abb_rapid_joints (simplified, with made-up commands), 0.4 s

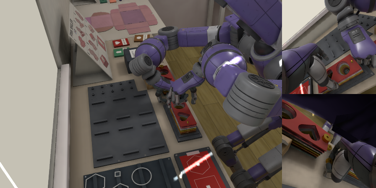R joints 114 39 -76 99 118 -104 -109, 428 -114 -8, 2 13 -99, -99 16 0, 6, tips 18 32 106, 18 62 108, 7 43 67, -10 41 59. L joints 153 24 -96 134 76 -90 109, 416 1 88, 0 2 -100, -100 1 0, 50, tips 15 -3 125, 15 -92 126, 6 -43 74, -10 -40 66. Torso joints 246. Base. Camera 666 669 717, -12 -77 -63, -98 21 -7
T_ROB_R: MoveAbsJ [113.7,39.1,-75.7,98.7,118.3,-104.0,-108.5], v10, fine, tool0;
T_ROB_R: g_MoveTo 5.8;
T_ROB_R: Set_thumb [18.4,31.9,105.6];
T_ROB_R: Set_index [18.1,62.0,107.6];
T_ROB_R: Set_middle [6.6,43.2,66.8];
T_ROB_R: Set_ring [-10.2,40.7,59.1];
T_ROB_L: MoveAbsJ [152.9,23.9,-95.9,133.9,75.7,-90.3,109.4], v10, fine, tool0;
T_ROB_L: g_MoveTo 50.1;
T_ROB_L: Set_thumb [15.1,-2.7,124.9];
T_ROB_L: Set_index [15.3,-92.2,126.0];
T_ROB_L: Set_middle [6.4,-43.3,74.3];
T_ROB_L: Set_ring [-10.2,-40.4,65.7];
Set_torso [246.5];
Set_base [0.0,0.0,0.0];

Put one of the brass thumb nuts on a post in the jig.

T_ROB_R: g_MoveTo 0.0;
T_ROB_R: Set_thumb [18.2,35.8,104.6];
T_ROB_R: Set_index [19.0,56.7,104.9];
T_ROB_R: Set_middle [6.6,44.3,62.8];
T_ROB_R: Set_ring [-10.2,42.4,55.9];
T_ROB_L: g_MoveTo 71.0;
T_ROB_L: Set_thumb [15.1,11.3,122.9];
T_ROB_L: Set_index [15.3,-105.2,124.0];
T_ROB_L: Set_middle [6.4,-43.4,74.4];
T_ROB_L: Set_ring [-10.2,-40.4,65.4];
Set_base [0.2,0.0,0.0];
